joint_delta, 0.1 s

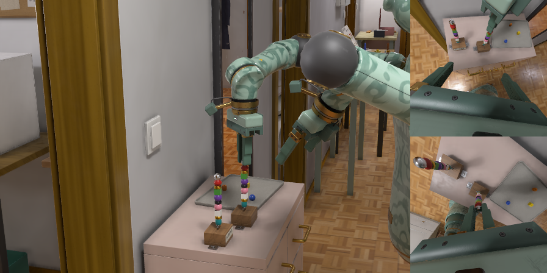R joints 112 20 -102 90 -107 99 6, 505 -65 170, 1 1 -100, 53 -85 0, 16. L joints 129 30 -104 142 -130 77 -114, 375 40 223, 48 -30 -83, -53 -85 0, 110. Torso joints 304. Camera 362 1358 617, 16 -95 -26, -99 -16 -2

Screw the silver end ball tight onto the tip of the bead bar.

R485501519497481520764494
